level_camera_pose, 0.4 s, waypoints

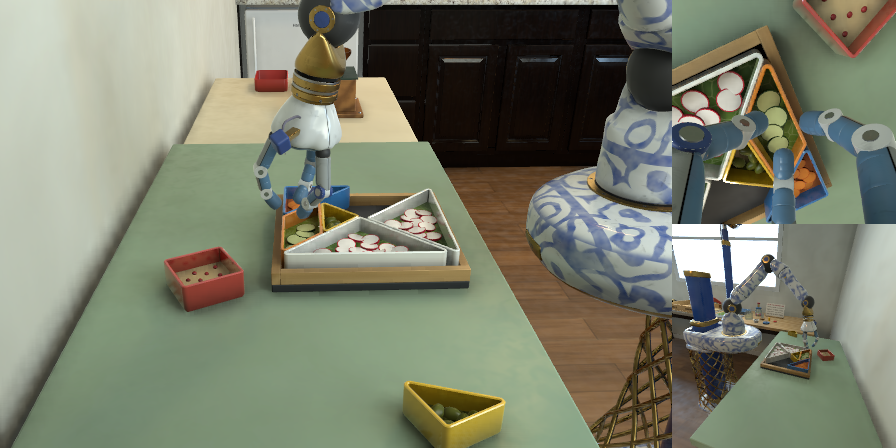R -56 358 823, -19 98 6, -63 -17 76, 30, tips 0 -23 146, 20 12 147, -20 11 147. Base. Camera 459, 0 43 90, 100 -1 0
R486590456481598506437483576030t500500500i500500500m500500500 B500500500

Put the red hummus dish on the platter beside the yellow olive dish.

R463598430475589539455454576030m499500500
